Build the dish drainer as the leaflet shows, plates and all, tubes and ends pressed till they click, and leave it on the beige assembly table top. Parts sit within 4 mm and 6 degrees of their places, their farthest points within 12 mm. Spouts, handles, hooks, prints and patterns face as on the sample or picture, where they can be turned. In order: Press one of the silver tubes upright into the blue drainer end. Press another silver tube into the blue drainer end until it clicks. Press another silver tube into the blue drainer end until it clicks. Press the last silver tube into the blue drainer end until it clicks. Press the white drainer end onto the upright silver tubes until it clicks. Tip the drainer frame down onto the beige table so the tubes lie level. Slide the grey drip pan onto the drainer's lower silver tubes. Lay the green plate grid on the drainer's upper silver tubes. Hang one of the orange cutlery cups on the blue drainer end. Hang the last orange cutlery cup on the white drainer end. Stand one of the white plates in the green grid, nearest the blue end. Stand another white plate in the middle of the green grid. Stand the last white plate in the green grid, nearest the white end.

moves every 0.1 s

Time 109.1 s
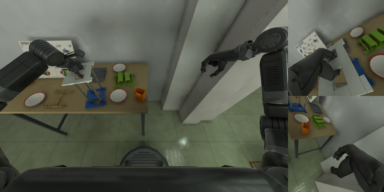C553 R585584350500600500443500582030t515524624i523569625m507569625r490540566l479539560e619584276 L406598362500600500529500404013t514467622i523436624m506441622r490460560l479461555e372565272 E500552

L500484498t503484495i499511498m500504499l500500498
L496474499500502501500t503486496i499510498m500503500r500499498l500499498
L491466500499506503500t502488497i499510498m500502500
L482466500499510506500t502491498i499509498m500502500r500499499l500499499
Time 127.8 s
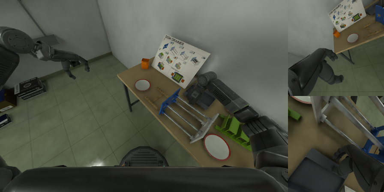C553 R594648349543582538439558446020t515529624i524565625m506564625r490540566l479539560e613593276 L416584350500600500443500418061t515492624i523415625m506416625r490460566l478461559e370566268 E500552

R502512501
R504506503
R507502505
R509501506
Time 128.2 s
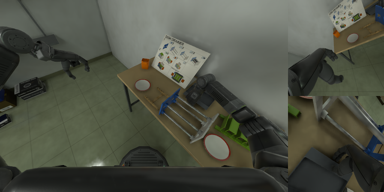C553 R595652350543582538439557446020t515529624i524564625m506563625r490540566l479539560e612594277 L416584350500600500443500418061t515492624i523415625m506416625r490460566l478461559e371566268 E500552

R508501506
R505501504500500500500
Rm500502501
R502501500
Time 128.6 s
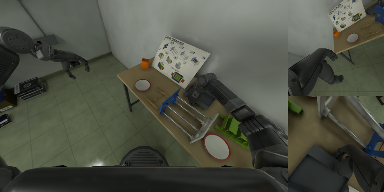C553 R597652352543582538439557445020t515529624i524564625m506563625r490540566l479539560e611594278 L416584350500600500443500418061t515492624i523415625m506416625r490460566l478461559e371566268 E500552

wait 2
Rt500505500i500496500m500496500
hold
Ri500495500m500495500
Rt500499500i500495500m500495500
